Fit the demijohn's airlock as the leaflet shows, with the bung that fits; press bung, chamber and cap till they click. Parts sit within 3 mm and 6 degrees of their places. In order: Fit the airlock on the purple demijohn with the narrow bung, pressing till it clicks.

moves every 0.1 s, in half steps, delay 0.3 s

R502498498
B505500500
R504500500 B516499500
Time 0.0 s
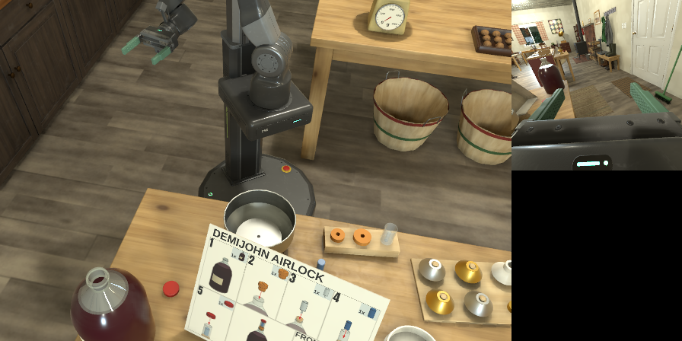C547 R420702551449507414414506551110e490613590

B531499500
B545498500
B554498500
B556498500
B553498500
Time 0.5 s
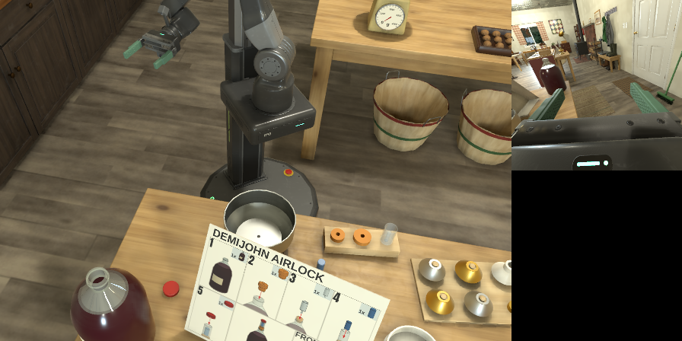C547 R423702543449507414414507551110e493613584

B545499500
B533499500
B518499500
hold
hold
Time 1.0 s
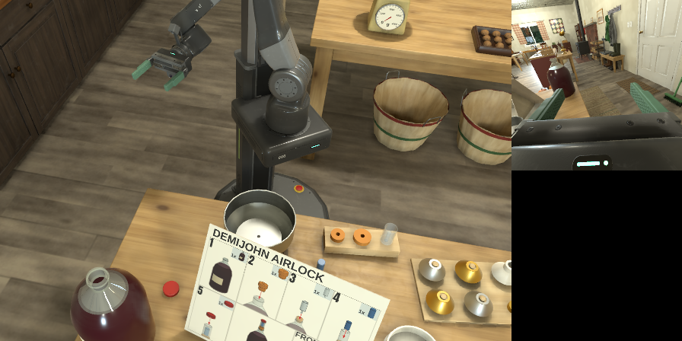C547 R434702517449507414414506551110e504613559

hold
hold
hold
R530508479504494500460
R559518461506486500460
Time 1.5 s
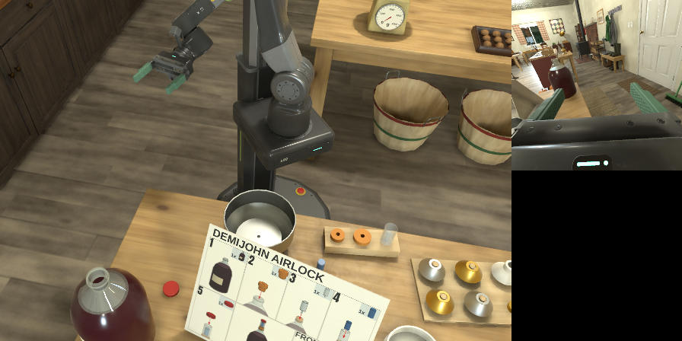C547 R435702515449507414414507551110e505613555

R583524446508480498460
R595528442510478498500
R601530440510476498470
R601532440510476498500
R601532440510474500500
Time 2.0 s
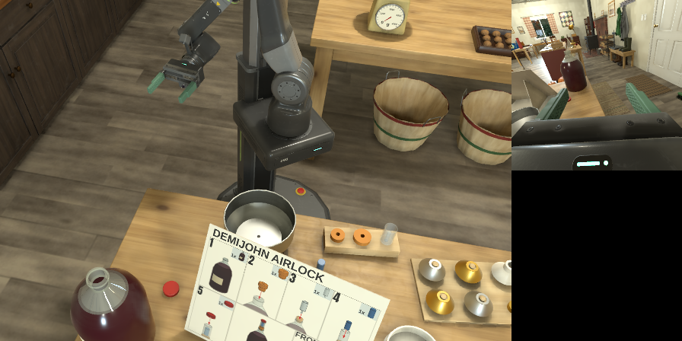C547 R448706507458512410410505542085e507612552

R601530440510474500500
R601530442510474498500
R603532442510474498500
R603532444510474500500
R601532446512474500500
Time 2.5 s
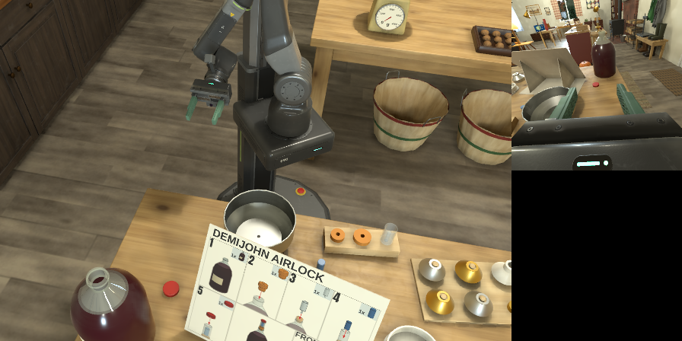C547 R474714491479520404403503522065e509611546

R603532448512474500500
R605532448512474500500
R603532450510474500500
R603534452510474502500
R603536454512474502500
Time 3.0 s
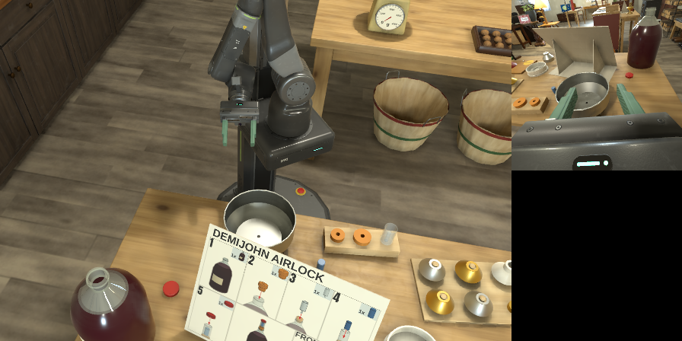C547 R501723476502530405400503499065e509611537

R605536456512474502500
R605536458512476502500
R605540460512478502500
R603544462512480502500
R599548464512482504500
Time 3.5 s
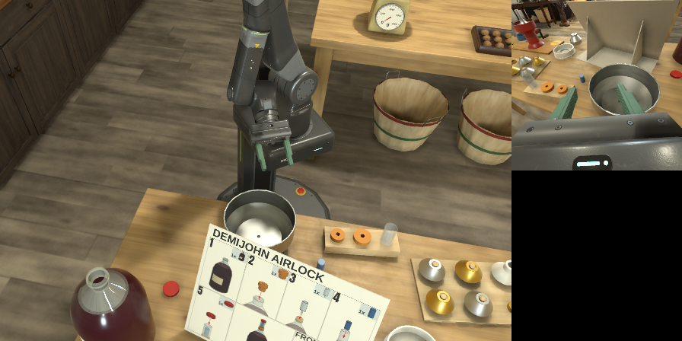C547 R529733464523540411403502476065e507614519

R595554462512486506500
R589558460510488506500
R577562458508492506500
R561562459508496506500
R541552463506498506500
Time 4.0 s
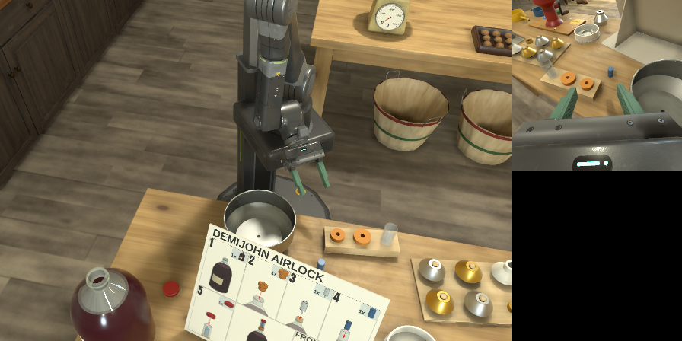C547 R555745454534551421408502462065e517622492

R525538473504498506500
R512520486
hold
hold
hold
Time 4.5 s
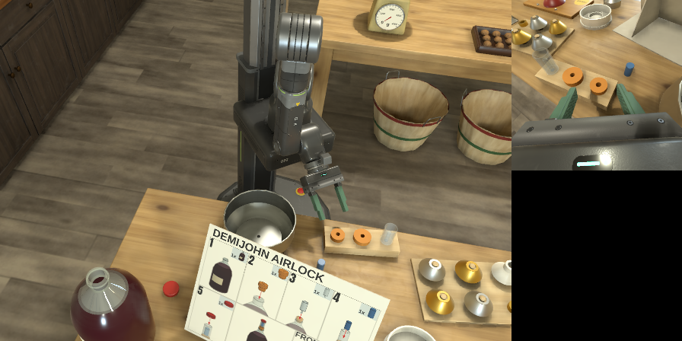C547 R568759444534558426409500458065e531634472

hold
hold
R500498504
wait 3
R506518484
R511536468
R513542464500502500500
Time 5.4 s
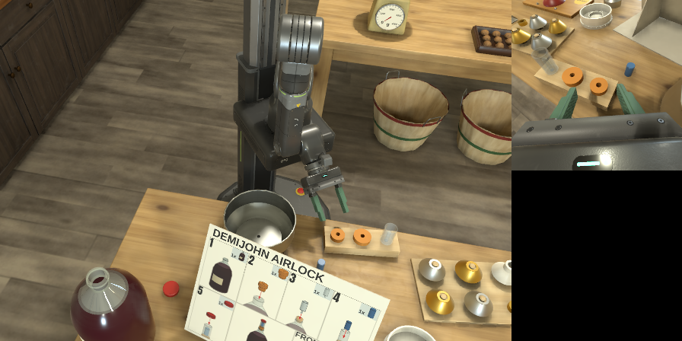C547 R568759444534557425409500458065e532635471

R513536470
R509528476
R508520484
R504510492
hold
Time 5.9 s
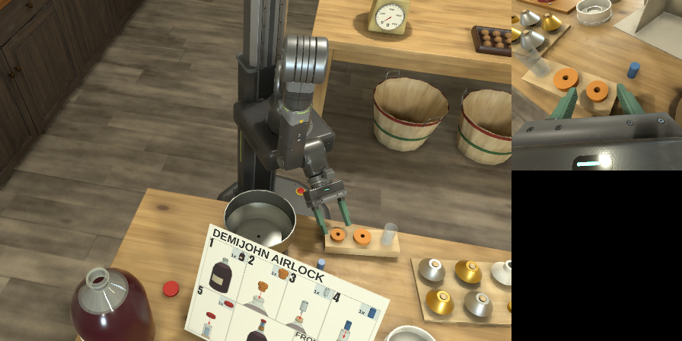C547 R570767437533557425409500459065e535643462

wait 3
R500498502500500500460
R500498502500500500460
R500498502500500500460
hold
hold
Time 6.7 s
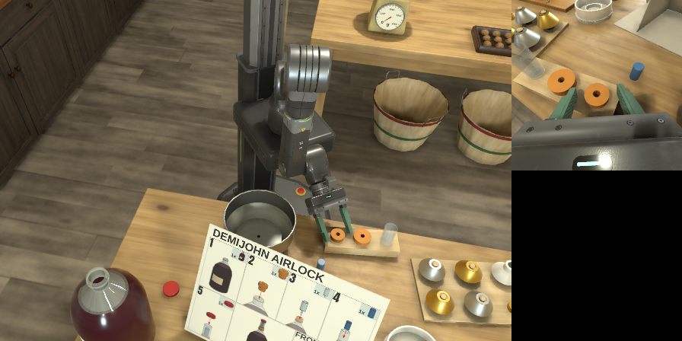C547 R571770435533557425409500459065e536646460

R500498502500500500460
R500498502500500500490
R500500502500500500490
R502500502500500500490
hold
hold
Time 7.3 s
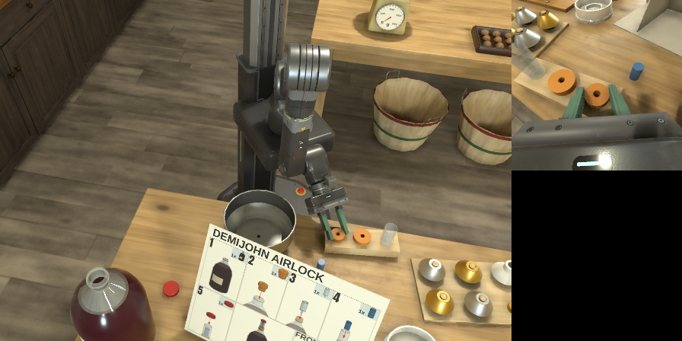C547 R571770435533558425409500459039e536646460

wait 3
R500478502
R498454502
R490432498500510500500
R478420492500520500500
R462412483500526500500
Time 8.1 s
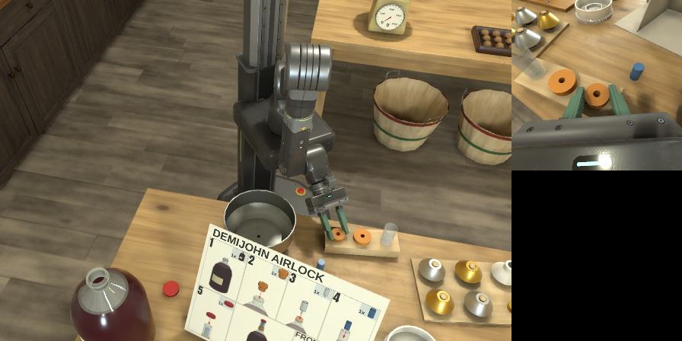C547 R571768435533558425409500459039e536644462

R446410477500528500500
R433412473498530500500
R425416470498530500500
R423422468498530502500
R419426466498528502500
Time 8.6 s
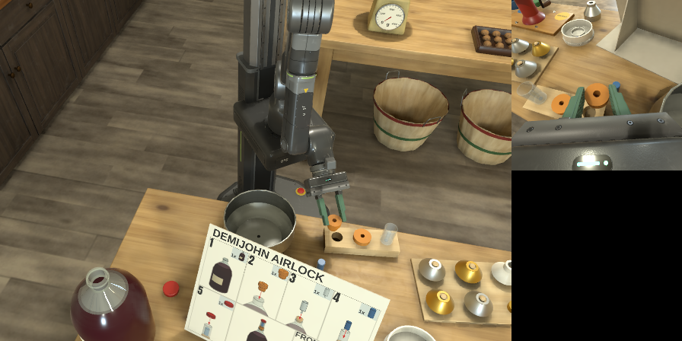C547 R563748431520558421403500475039e537622488

R417430466498528502500
R415432466498528502500
R413434466498526502500
R411436464500524502500
R411438464500524500500
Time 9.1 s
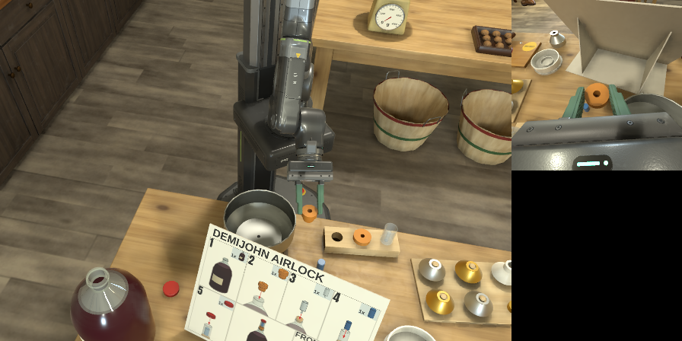C547 R542727422498556417400500502039e535611513

R409440464498524500500
R405444462498524502500
R403448462500524500500
R401454460500524500500
R399460460500522500500
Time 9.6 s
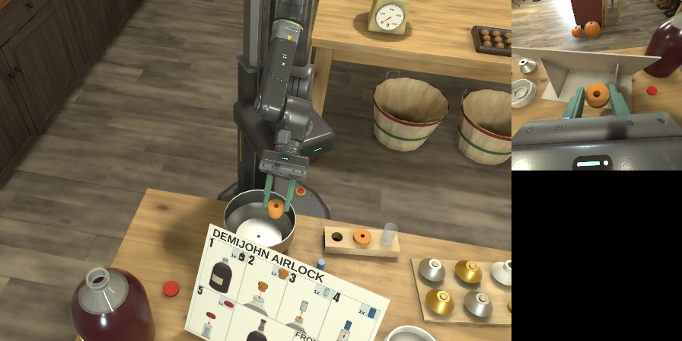C547 R519711412479556419403499524039e534609522

R399466458500522500500
R399472456500522500500
R399480456500522500500
R399488456502520500500
R399494454502520500500
